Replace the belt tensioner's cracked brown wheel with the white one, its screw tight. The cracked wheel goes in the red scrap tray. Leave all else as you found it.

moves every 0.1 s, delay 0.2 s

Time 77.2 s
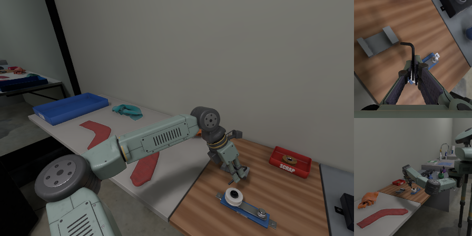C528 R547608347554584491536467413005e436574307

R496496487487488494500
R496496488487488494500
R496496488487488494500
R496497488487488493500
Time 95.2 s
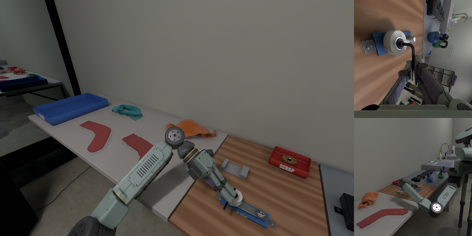C528 R534612331563549440536413466005e441618306

R492501512501513501500e508473517
R493501511502510501500e506476513
R494501510502506501500e504482509
R494500509e501489504
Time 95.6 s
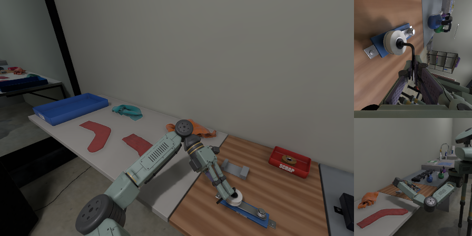C527 R533612333549549428527413460005e445609313

Re500493502
hold
hold
R494501510501502500500
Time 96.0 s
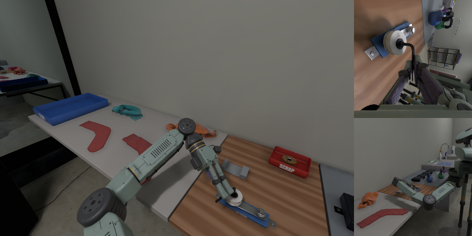C527 R533611334547549427527413459005e446607314

R493501511501503500500e503489505
Re501488504
hold
hold
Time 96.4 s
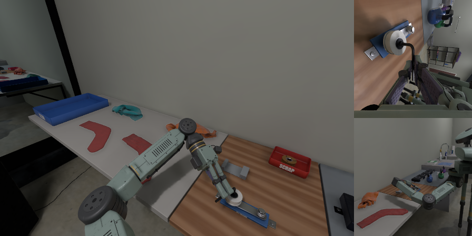C527 R533612334546548425525412459005e446605315

hold
R496501506502497501500
R498501502502493501500
R499501500502492501500
R501500498501492501500
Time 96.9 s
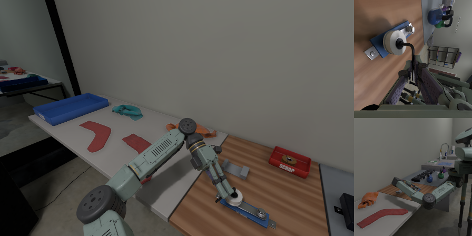C527 R533611333548549427527413459005e444605313

R501496498
R500490499
R500483500501499500500
R501480502502500500500
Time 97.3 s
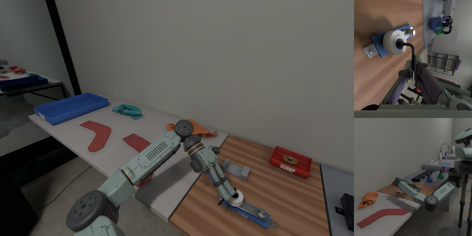C528 R534611332553550432531413461005e441605311

R503487506507504500500
R505497510512507500500
R507502511514509501500
R507504513515509501500e511478511
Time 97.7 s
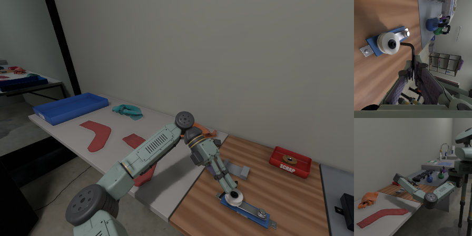C528 R534604334551555434529417453005e444599314

R507505513516509501500e509473509
R507505513516509501500e508477507
R507505513516509500500
R507505513516509500500e509483506
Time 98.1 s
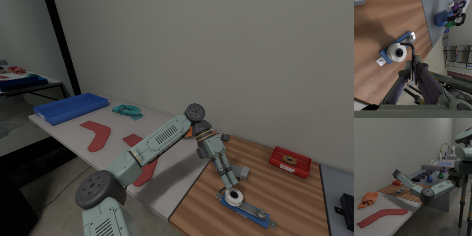C528 R537606339541570442522430432005e448590318

R506504513516509501500e507476504
R506504513516509501500e506479503
R507504513516509500500
R507505513516509501500
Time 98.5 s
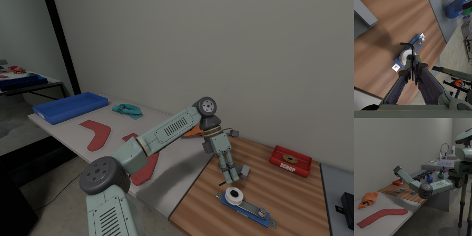C528 R540607345533583455512449415005e452581320

R507504514516509501500
R507504513516509501500
R507504513515509500500
R507504514516509500500
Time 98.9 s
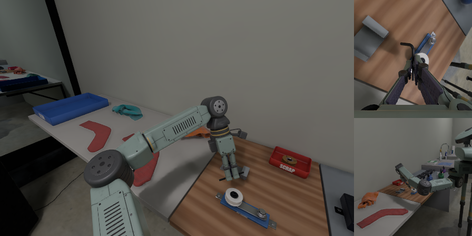C528 R544610351527592472499471404005e454578321

R507504514516510501500
R507504513516509501500
R507504513516509501500
R507504513516509500500
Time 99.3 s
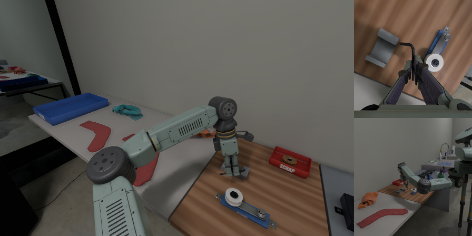C528 R547612357523597491485494401005e456576322

R508504513515509500500
R507504514515509501500
R507503514516509501500
R507503513516510500500
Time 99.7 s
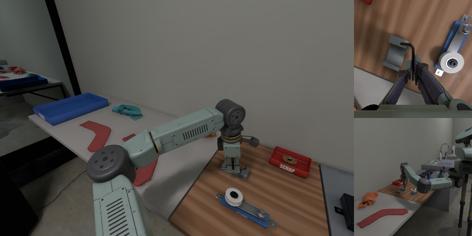C528 R550614363522597510472517406005e456575322

R507503513516510500500
R507504513515509501500
R507506512514508501500
R506510510512507500500
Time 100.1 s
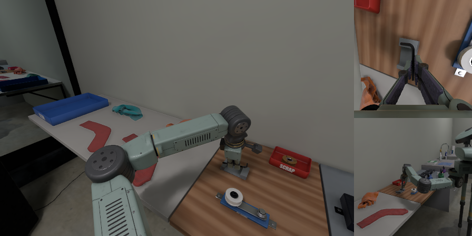C528 R553615369524592530458538418005e454576321

R503516507508504500500
R501518503504502500500
R500515501
R500509499
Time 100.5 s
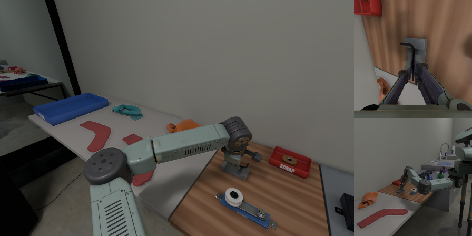C528 R555621373527587541451549428005e453579321

R500505499
R500503500500500500510
hold
hold
